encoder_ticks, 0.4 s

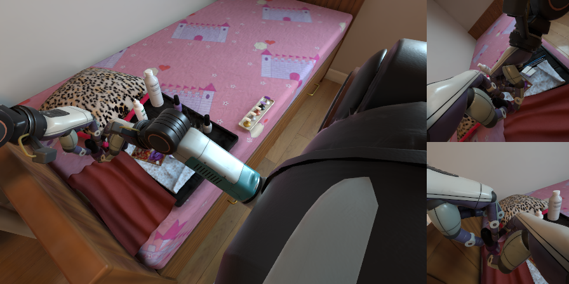R joints 2 12 -5 125 20 -58 60, 513 -112 191, 36 72 -59, 88 -47 -3, 19, tips 15 21 122, 15 74 123, 6 36 87, -9 31 78, -18 32 70. L joints 92 22 -99 99 73 -44 8, 513 -103 225, 8 2 -100, -29 96 0, 16, tips 15 -31 121, 24 -61 123, 6 -63 123, -8 -29 64, -17 -31 57. Torso joints 297. Camera 117 -58 614, 36 -47 -81, -79 -61 0
2070,2184,1991,3469,2277,1393,2730,19,15,21,122,15,74,123,6,36,87,-9,31,78,-18,32,70,3090,2298,926,3174,2877,1550,2145,16,15,-31,121,24,-61,123,6,-63,123,-8,-29,64,-17,-31,57,297

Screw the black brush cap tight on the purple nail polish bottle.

2071,2184,1991,3470,2277,1393,2730,18,15,21,122,15,74,123,6,36,86,-9,31,77,-18,33,70,3082,2285,943,3129,2969,1542,2084,1,16,-44,117,22,-55,121,6,-55,120,-8,-29,63,-16,-30,59,297
